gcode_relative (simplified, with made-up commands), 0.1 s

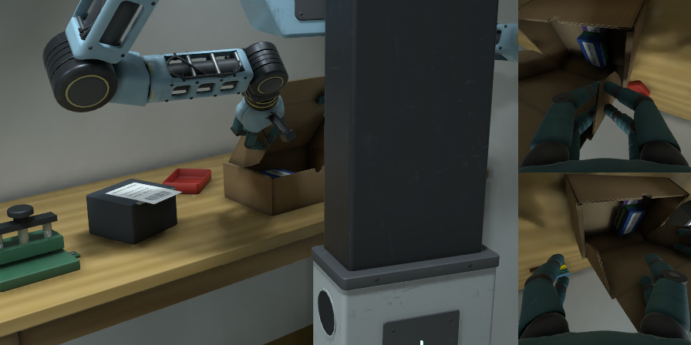R 481 -167 960, 41 60 -69, -49 78 38, 110, tips 19 -63 131, 19 63 131, -19 63 131, -19 -63 131. L 415 36 944, 71 -15 -69, -19 90 -39, 0, tips 19 5 130, 19 -9 131, -19 -8 131, -19 6 130. Base. Camera -896 424 1274, 92 -27 -28, -29 -96 -2

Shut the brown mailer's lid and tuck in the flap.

T1 G91 G1 X5.8 Y-11.9 Z4.7 A-2.7 B-0.7 C4.0 S109.8
T2 M100 (index) 0.0 1.1 -0.3
T2 M100 (middle) 0.0 0.8 -1.0
T2 M100 (ring) 0.0 0.9 1.0
